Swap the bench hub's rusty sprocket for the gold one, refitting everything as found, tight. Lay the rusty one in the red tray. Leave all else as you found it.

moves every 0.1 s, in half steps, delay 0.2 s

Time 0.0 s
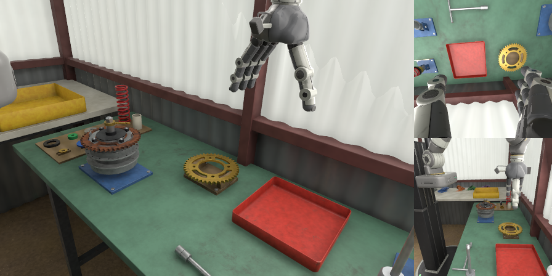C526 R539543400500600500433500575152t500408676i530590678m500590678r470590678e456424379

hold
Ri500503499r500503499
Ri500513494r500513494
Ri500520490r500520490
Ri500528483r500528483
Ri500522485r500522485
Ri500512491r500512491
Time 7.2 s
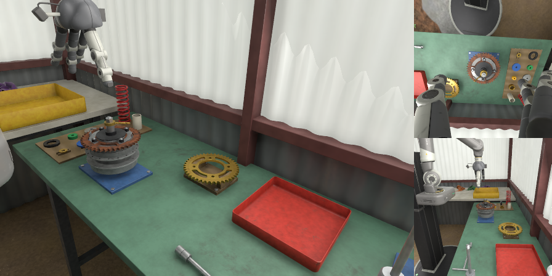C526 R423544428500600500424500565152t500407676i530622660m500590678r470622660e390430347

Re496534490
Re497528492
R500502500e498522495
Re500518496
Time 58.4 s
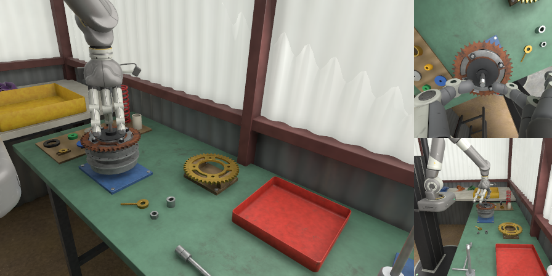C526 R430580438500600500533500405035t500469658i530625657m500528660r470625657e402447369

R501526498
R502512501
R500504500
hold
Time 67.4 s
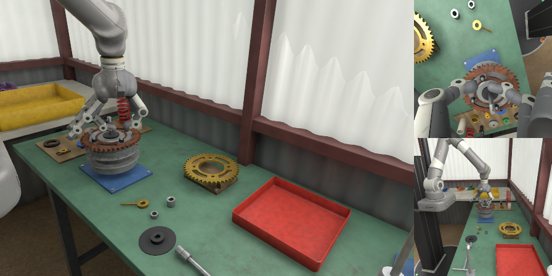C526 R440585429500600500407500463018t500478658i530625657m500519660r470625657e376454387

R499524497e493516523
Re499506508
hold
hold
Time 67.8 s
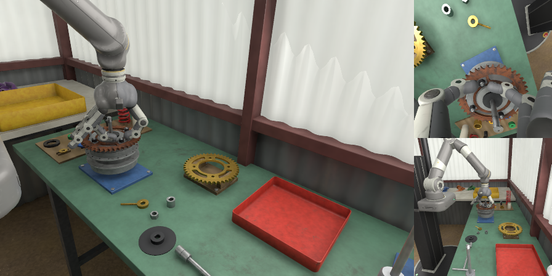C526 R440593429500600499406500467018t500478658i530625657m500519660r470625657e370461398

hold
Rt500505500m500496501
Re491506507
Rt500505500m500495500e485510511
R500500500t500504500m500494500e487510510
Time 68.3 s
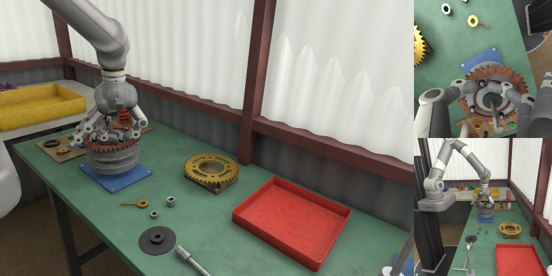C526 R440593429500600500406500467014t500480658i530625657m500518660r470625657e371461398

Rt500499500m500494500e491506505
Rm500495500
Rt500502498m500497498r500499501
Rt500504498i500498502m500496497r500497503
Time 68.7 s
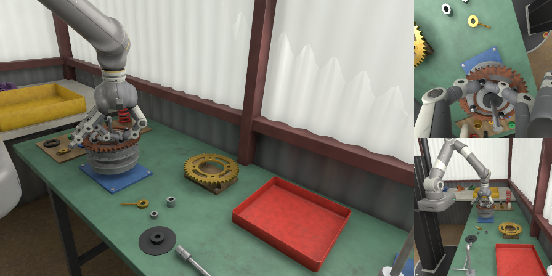C526 R440593429500600500406500467007t500482659i530625657m500512661r470625657e368463400

R502500501500492500500t500505498i500496503m500495497r500496504
R503500499500454500500i500495504r500495504
R501500498500414500500t500505498i500496504m500493497r500496504
R503500499500396500500i500493506m500493496r500497502
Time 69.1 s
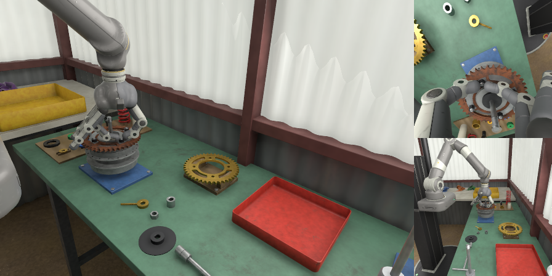C526 R440593429500600500406500465006t500482658i530623659m500512660r470623659e368462399

R503500499500394500500t500506497i500492506m500492495r500499501
R503500499500394500500i500495504m500491495r500497502
R503500499499394502500t500507497m500490495r500494504
R503500499499396502500t500507496i500497502m500489494r500496503
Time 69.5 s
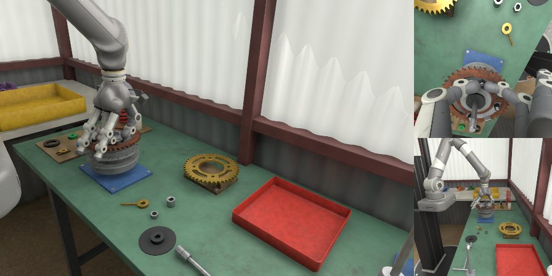C526 R440593429501600500464500407006t500483658i530614666m500512660r470617663e378456392

R501500498500404500500i500498501r500494504
R501500498502440501500t500508496i500497502m500488493r500494504
R501500498500480500500t500509495i500496502m500487492
Ri500494504r500495503
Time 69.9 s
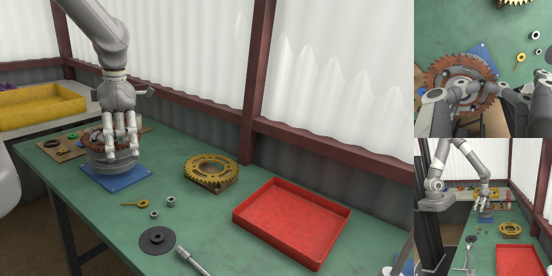C526 R441592429500600500537500407006t500483658i530611668m500512660r470611668e387452386

R500500500500502500500i500494504m500486492r500495503
Rt500510494i500494504m500485491r500495503
Rt500507496i500497502m500489494
R501500498500502500500t500503499i500501499m500496498r500501499
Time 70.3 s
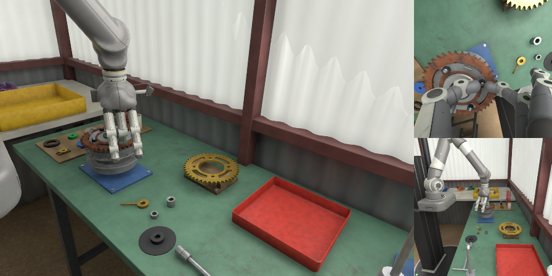C526 R441592429500600500540500409006t500483658i530605672m500512660r470604672e388452385

R501500498500504500500t500499500i500504498m500501500r500503498
R500500500500508500500t500498500m500502500
R500502500500520500500t500496500m500504500
R498502499500556500500t500497500i500502498m500505500r500503498
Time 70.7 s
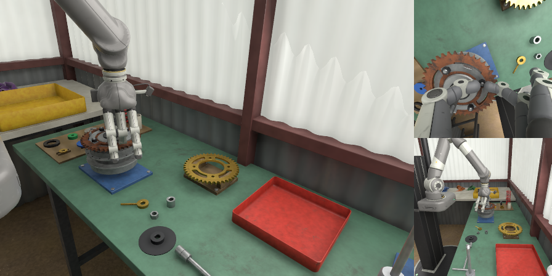C526 R441592429500600500538500408007t500482659i530606671m500512660r470604672e388452385

R498500499500592500500t500499500i500505496r500511493
R498498499500606500500i500514489m500502500r500514490
R500500500500606500500i500517487r500514490
R497500501500608500500t500501499r500509492
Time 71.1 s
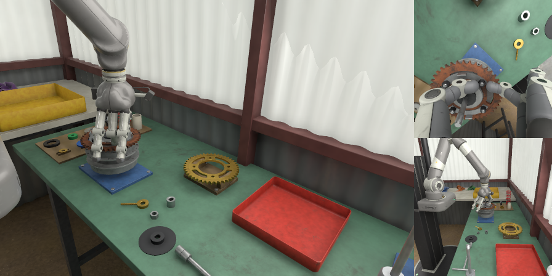C526 R440593429500600500488500401014t500480659i530606671m500517660r470612667e384453388

R497500501500608500500i500507495r500506495
R499502502500606500500i500505496
R501500503500602500500i500505496
R499500502500578500500i500504496
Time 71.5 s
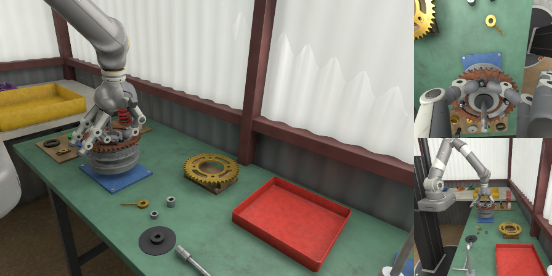C526 R440593429500600500418500442014t500480658i530620661m500517660r470624658e374458395

R500500500498552499500e461534532
R501500498498540499500i500503497e449554544
R501502498500536500500e436576556
R498502499500536500500e434594560
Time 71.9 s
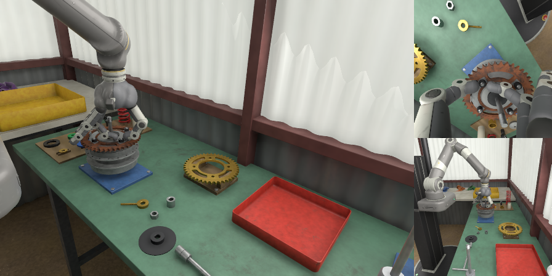C526 R440592429500600500400500494014t500480658i530621661m500517660r470624657e364466403

R500500500500530500500e448584548
Ri500504496
hold
R503500499502500501500
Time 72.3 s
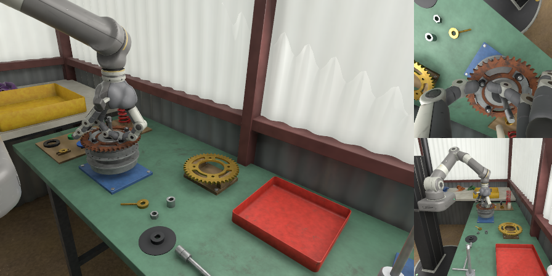C526 R440593429501600499402501518014t500480658i530622659m500517660r470624657e350484414

R500500500
Ri500503498
Rt500505500m500494499e496510505
hold
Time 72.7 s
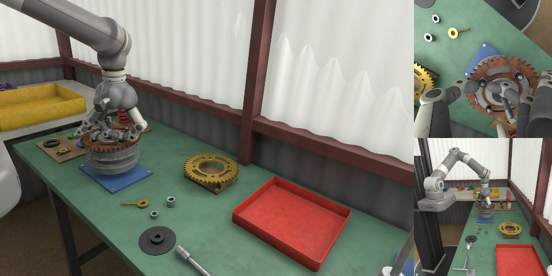C526 R440593429500600500402500518014t500480658i530622659m500517660r470624657e350485415

R500500500498496499500m500495500e493516508
R500500500500488500500t500499500m500499500e493516508
R500500500500466500500t500502498i500498502m500495497r500499501
R501500498500428500500t500506496i500493506m500490494r500495504
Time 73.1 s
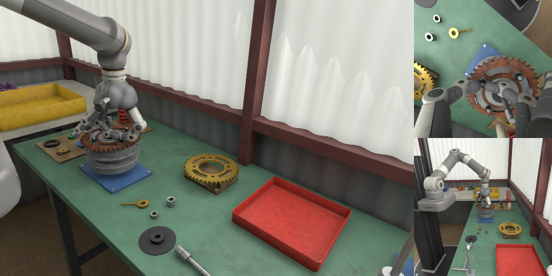C526 R440592429500600500401500516007t500483658i530624657m500513661r470624657e349487416

R501500498500402500500r500492506
R501500498500394500500t500507496i500492506m500489494r500493506
R501500498500392500500t500508496i500492506m500488494r500492506
R501500498500392500500i500492506m500487493r500492506
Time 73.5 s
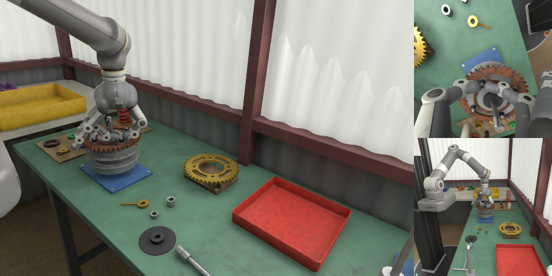C526 R440593429500600500409500459006t500483658i530619662m500513660r470618662e353480412

R501500498500392500500t500509495i500492505r500492505
R501500498500394500500i500492505m500486492r500492505
R501500498500394500500i500492505r500492505
R501500498500392500500i500492505r500492505
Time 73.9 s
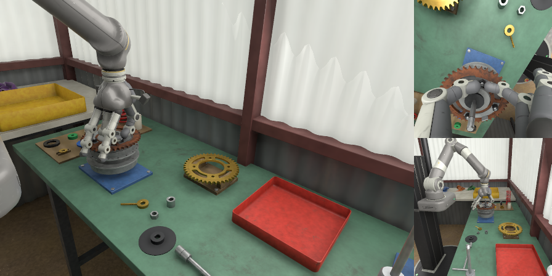C526 R440593429500600501470501405006t500483658i530609669m500513660r470609669e364466403

R501500498500412500500i500492504r500493504
R501500498500458500500
R499500497498490499500
Ri500496501r500498501
